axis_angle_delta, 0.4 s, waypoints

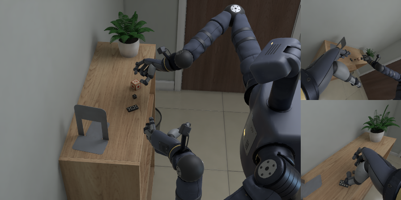R 543 -309 116, 64 37 -67, 50 -87 0, 29, tips 16 16 107, 16 78 107, 6 44 74, -10 40 66, -21 39 59. L 396 88 262, -19 -95 -23, -98 17 11, 96, tips 15 12 123, 21 -106 124, 4 -106 125, -13 -107 122, -28 -104 102. Camera 376 990 1150, 6 -75 -66, -100 -9 0

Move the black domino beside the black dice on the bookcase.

done
